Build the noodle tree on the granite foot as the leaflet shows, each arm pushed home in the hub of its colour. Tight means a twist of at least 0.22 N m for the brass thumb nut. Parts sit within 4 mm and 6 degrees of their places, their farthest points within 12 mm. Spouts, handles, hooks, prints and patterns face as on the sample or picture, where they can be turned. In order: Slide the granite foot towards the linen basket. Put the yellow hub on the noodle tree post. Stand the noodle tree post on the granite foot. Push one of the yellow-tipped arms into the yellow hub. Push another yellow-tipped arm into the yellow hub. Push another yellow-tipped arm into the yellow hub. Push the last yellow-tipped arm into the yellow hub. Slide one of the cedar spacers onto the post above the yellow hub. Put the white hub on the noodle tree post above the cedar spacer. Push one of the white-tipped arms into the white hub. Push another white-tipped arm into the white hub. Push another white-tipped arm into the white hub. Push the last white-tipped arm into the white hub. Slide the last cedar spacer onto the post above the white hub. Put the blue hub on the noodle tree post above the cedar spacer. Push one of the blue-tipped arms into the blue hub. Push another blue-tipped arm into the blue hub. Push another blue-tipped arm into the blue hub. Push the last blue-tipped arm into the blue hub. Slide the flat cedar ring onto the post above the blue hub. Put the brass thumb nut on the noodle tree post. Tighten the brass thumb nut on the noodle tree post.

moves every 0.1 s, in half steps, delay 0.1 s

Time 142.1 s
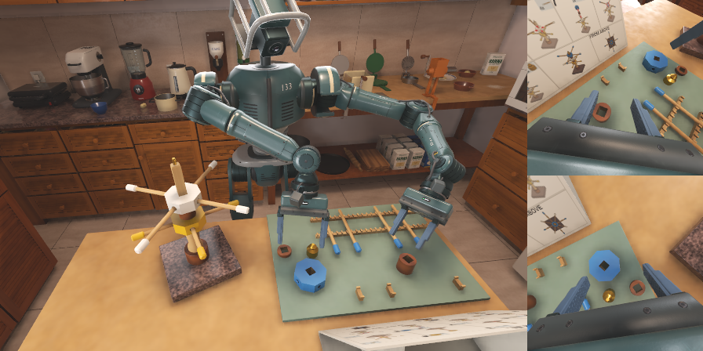C534 R523635369492592461401499517094e461560422 L591637373445566449435504576058e630592474

R532536483493516499500 L536522502503492505500
R515518489496508499500 L516510501
L503504500
hold
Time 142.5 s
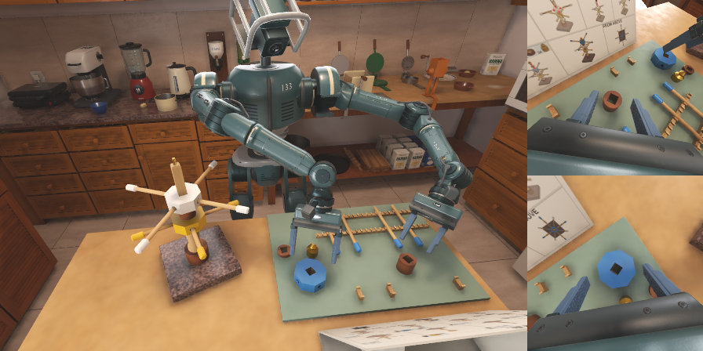C534 R529642366489590458404501528094e473569424 L598641373445565447431501573058e631593476

R499500501500500500500 L500500500
R500500500
hold
hold
R497514495 L493512493
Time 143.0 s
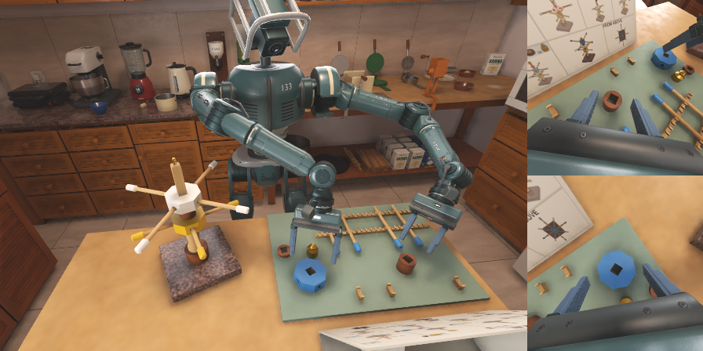C534 R529642366489590458404501528094e473569424 L598641373445565447431501573058e631593476

R497530489 L486528485
R495544485e504544496 L480542480
R496548486e504552496 L482548481
R495544490500502500500e504544498 L487544488
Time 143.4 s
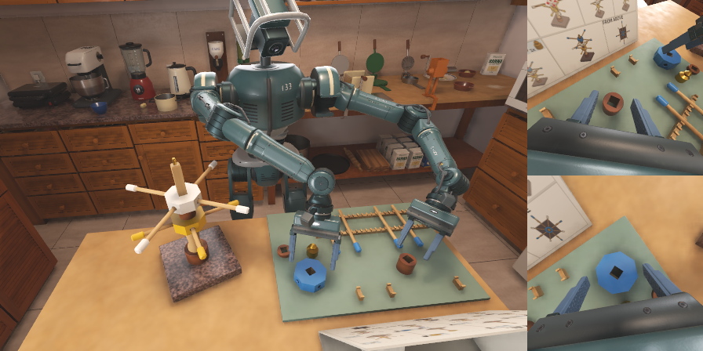C534 R528647364489590458404501527094e474574423 L595646371445565447431501573058e629596473

R498534496 L494536495
R500528500 L499530499
R500522500 L500524500
R500514500 L500514500
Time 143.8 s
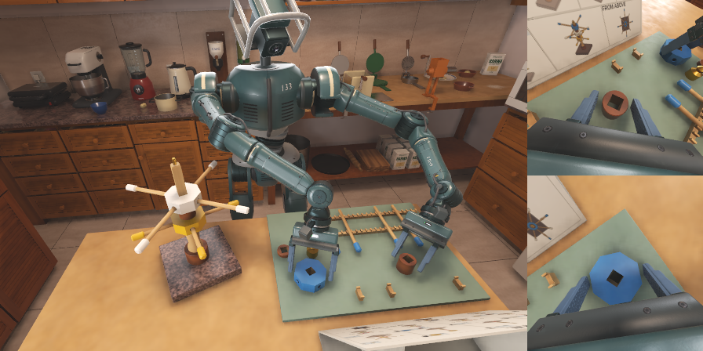C534 R528655362488590459404500528094e475581423 L593654369445565447431501573058e626600471

hold
L500500500
R500500500500500500460 L500500500500500500460
R500500500500500500460 L500500500500500500460
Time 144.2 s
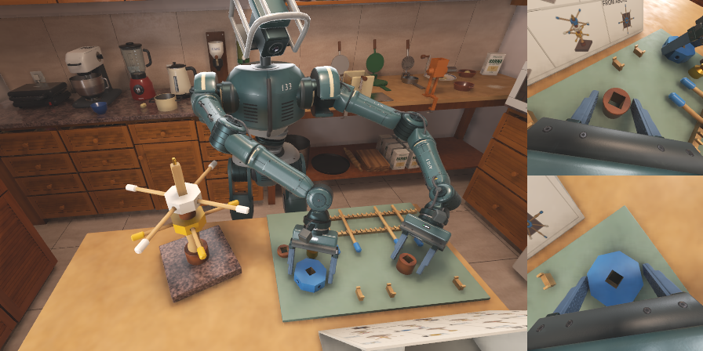C534 R528657362488590459404501528094e475582423 L593656369445565447431501573058e626601470

R500500500500500500460 L500500500500500500460
L500500500500500500460
L500500500500500500490
L500500500500500500490
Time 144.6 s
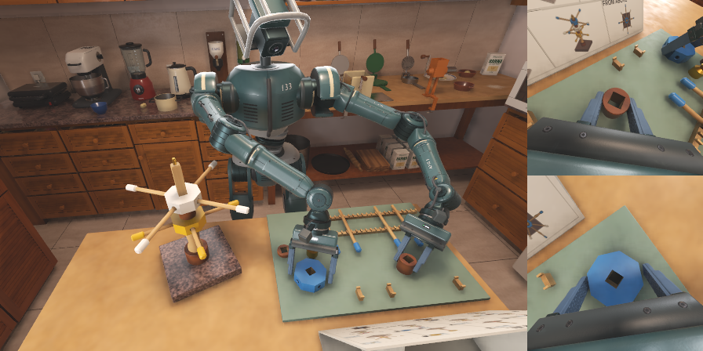C534 R528657362488590459404501528094e475582423 L593656369445565447431501573041e626601470

R500500500500500500460 L500500500500500500490
R500500500500500500460
R500500500500500500490
R500500500500500500490
R500500500500500500490
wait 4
R500476500 L500476500
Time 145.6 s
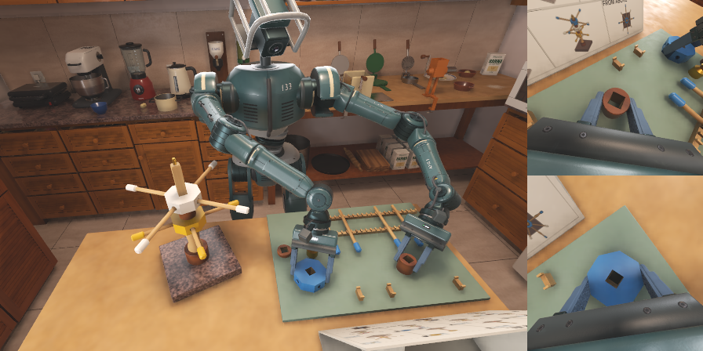C534 R528657362488590459404501528080e475582423 L593656369445565447431501573040e626601470

R500450500 L499450501
R493422502501496501500 L490420502
R482410508501492501500 L476408506
R464408519504484501500 L450410511
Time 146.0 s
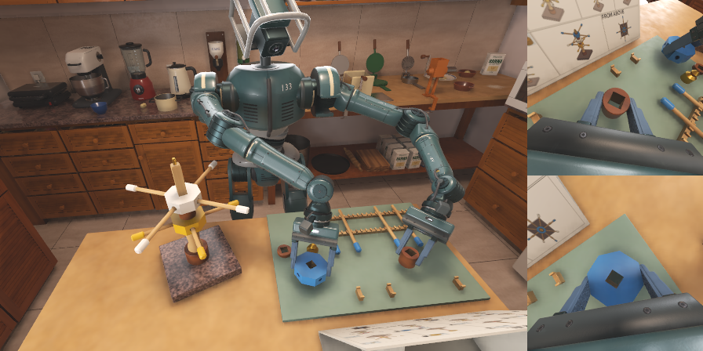C534 R527645363489590459404500526080e470572422 L592644369445565447431501572040e629595472

R445418531507478501500 L426424517
R431428538510472501500 L410436519500502500500
R425434543510468501500 L403440518
R423438544509466502500 L403446518
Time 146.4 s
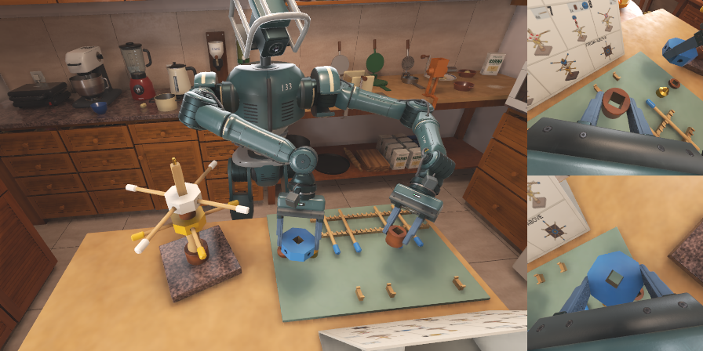C534 R517630368494592461401499512080e455561421 L579630372445565447431501573040e630590473

R426440544507466501500 L405446520e493474481
R427440542507466501500 L406446521e489474474
R425438543507466501500 L403446521e484474467
R422436543506466500500 L402446520
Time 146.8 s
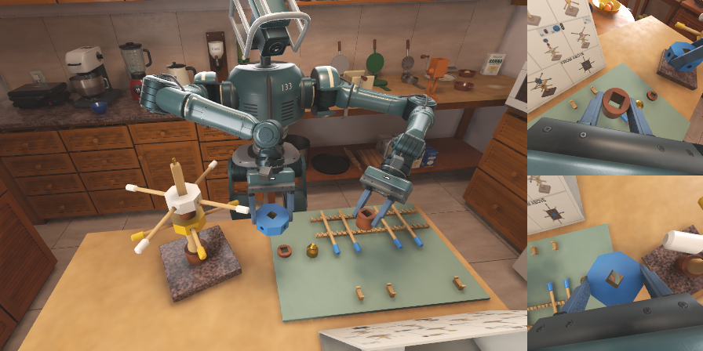C534 R502617377502594465401498488080e432552424 L559618376445565447431501573040e628585469

R425438543506466500500 L405446520
R425438543506466500500 L405446520500502500500
R426438541504466498500 L405446520
R423438541503464497500 L405444520
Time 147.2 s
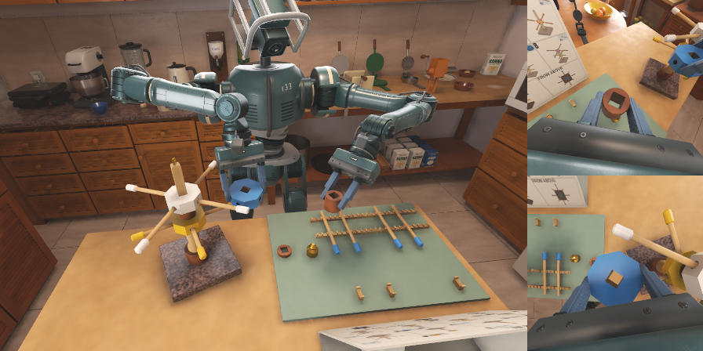C534 R486604387511595470407499464080e411549433 L539607380445565447432502573040e623580460

R423438544503464497500e421504561 L405444520
R423436544501466499500 L403444521
R426436541500466497500 L405446520e443458452
R426438541498466496500 L406446518e436456454
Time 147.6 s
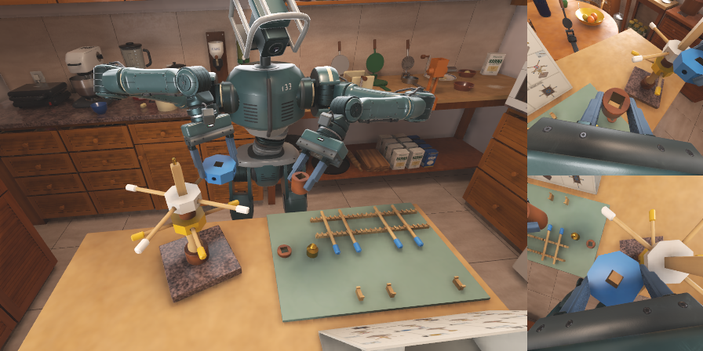C534 R470590396520595475419501441080e394550446 L518595384445565447432502573040e613573448

R426438541498466496500 L406446518500502500500e431458457
R425438543498466496500 L405444520e427456462
R425434543498466496500 L403446521e420454466
R425436543497466495500 L405446520e419454473
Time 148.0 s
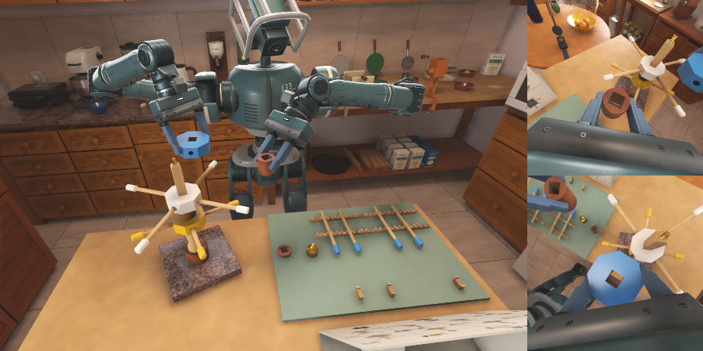C534 R454577405528594479436502423080e383554458 L498583387444565448432502574040e598564439

R425436543497466495500 L405444520
R427438540497468495500 L408446519
R433442536496470496500 L410450519
R448454528496478496500 L430460515
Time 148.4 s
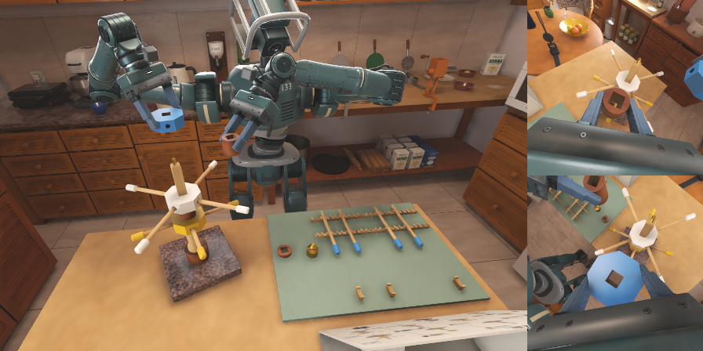C534 R439564414536592484457502410080e377558467 L478572391445565448432502574040e580554434

R464470519497484497500 L452470511
R484484509 L478484504
hold
R500500500500500500500
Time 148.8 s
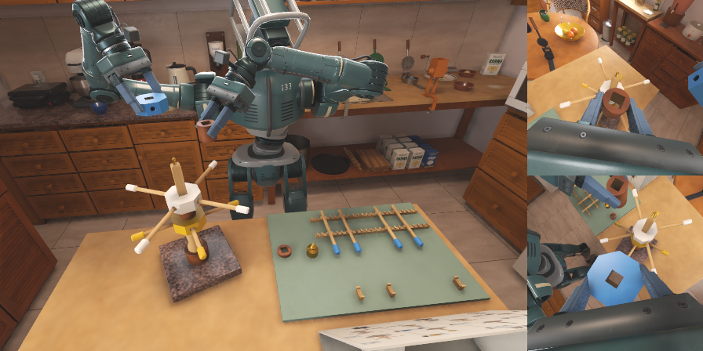C534 R430557419540591487469500405080e376559469 L467565394445565447432502574040e569550434

hold
hold
hold
L500502500
hold
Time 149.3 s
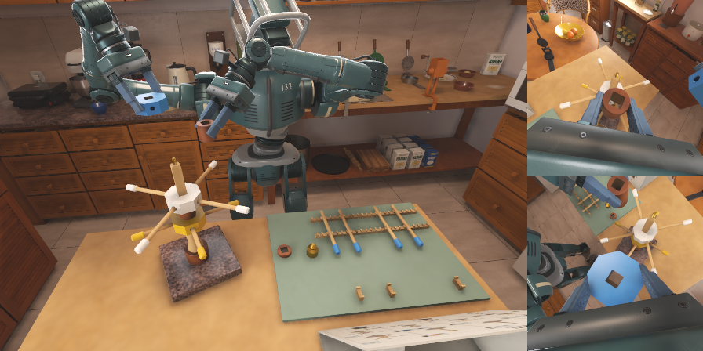C534 R430557419540591487469500405080e375559469 L467565394444564448432502574040e569550434

hold
hold
L484500485
L464500468
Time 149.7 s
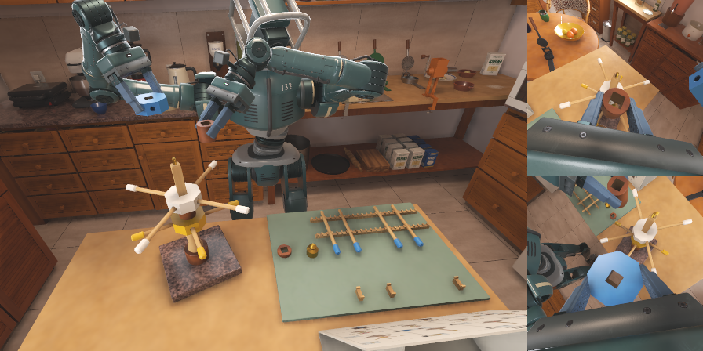C534 R430557419540591487469500405080e375559469 L467566393444564448432502574040e569550434

L448500453
L440500447
L440504447499500501500
L449508455
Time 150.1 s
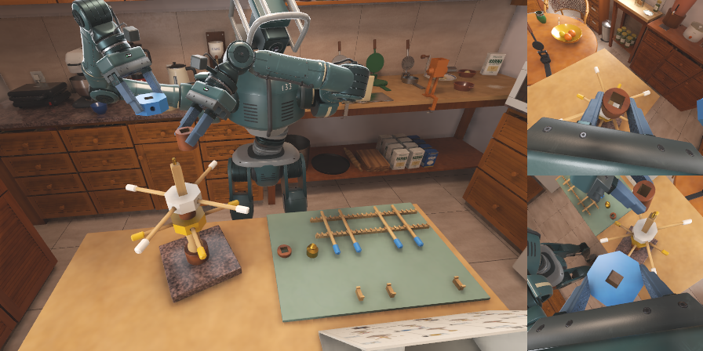C534 R430557419540591487469500405080e375559469 L456566383445565448433501574040e557551433

L467516471
L487522488
L497524497
L503522500
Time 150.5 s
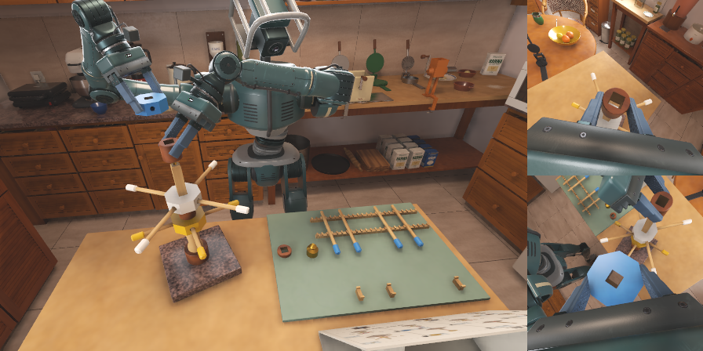C534 R430557419540591487469500405080e376559469 L450570378444564448433501574040e548554433

L501522501
L500520500
L500518500
L500514500
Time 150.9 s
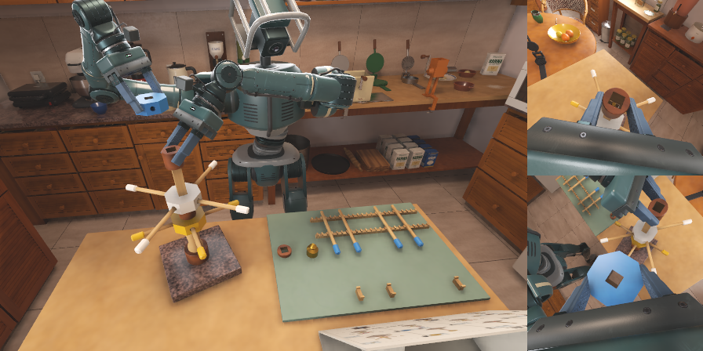C534 R430557419540591487469500405080e375559469 L450574378444564448433501574040e549556432

L500510500
hold
hold
hold
L500516500
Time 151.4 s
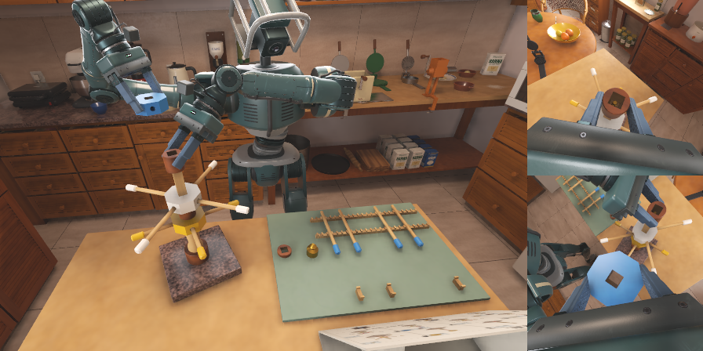C534 R430557419540591487469500405080e375559469 L450576378444564448433502574040e550557431

L500534500
L501552501
L501558501501502501500
L501556501
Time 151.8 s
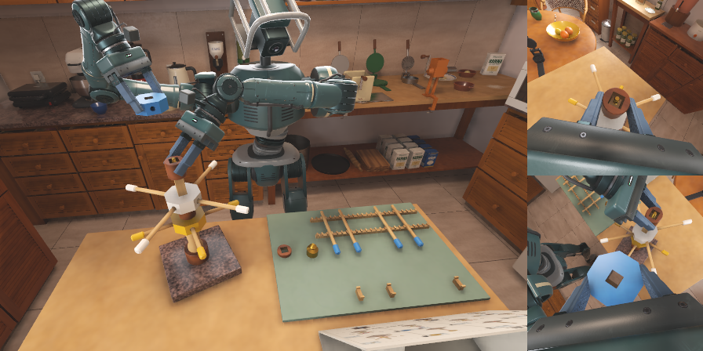C534 R430557419540591487469500405080e375559469 L450582378444564448433502574040e551560431

L500546500
L500534500
L500522500
L500512500
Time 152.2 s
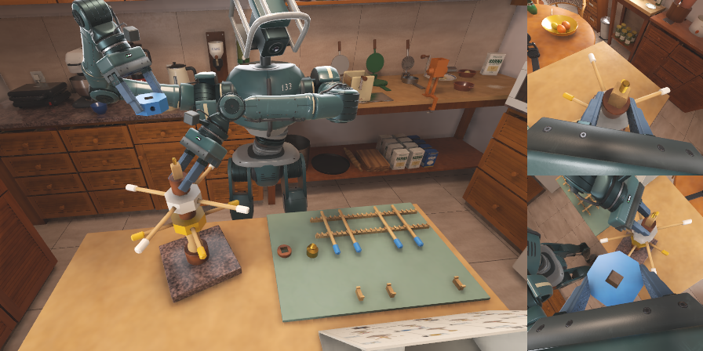C534 R430557419540591487469500405080e375559469 L450592378443564448433501574040e552565429

hold
hold
L500502500500500500518
hold
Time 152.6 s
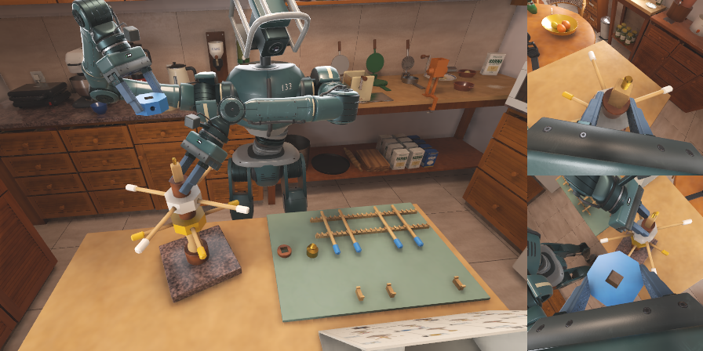C534 R430557419540591487469500405080e375559469 L450593378443564448433501574040e552565429

hold
hold
hold
hold
R501502487 L507492507
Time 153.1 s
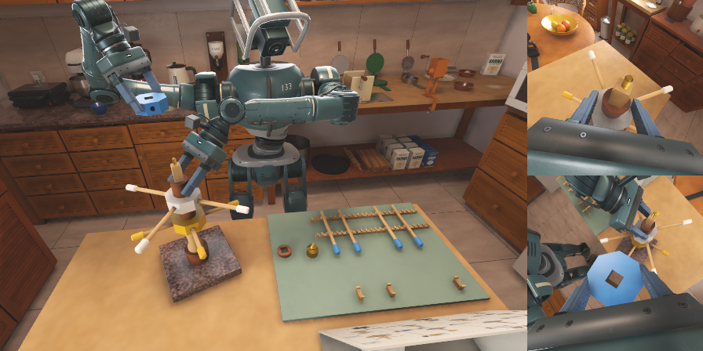C534 R430557419540591487469500405080e375559469 L450594378443564448433501574058e552565429

R504510466 L519478517
R506520439 L537464528
R509526414 L557454535
R508530400e526482456 L576458532e580470510
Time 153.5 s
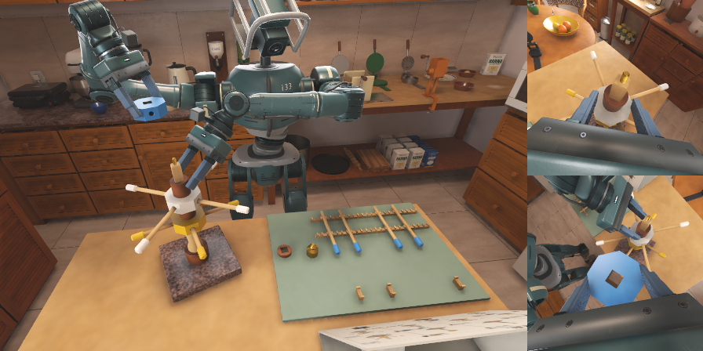C534 R431559412540591487469500405080e377558466 L454590382443564448433501574058e557563429

R510532396 L589476523
R509528412 L584494514
R507522432 L566502508
R503514457499502499500 L540502503
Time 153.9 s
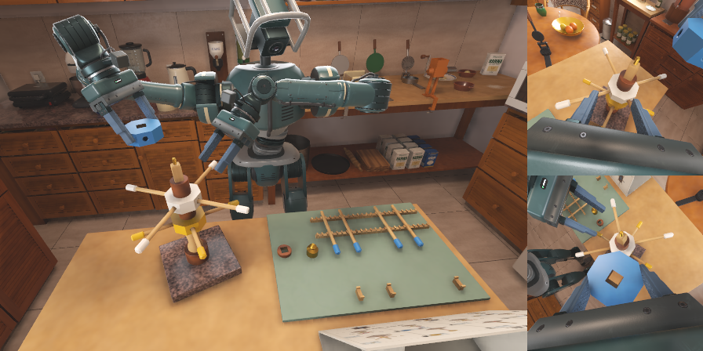C534 R433565392540591487469501405080e383555456 L471584387443564448433501574058e574559431

L517500502
R499500499
hold
hold
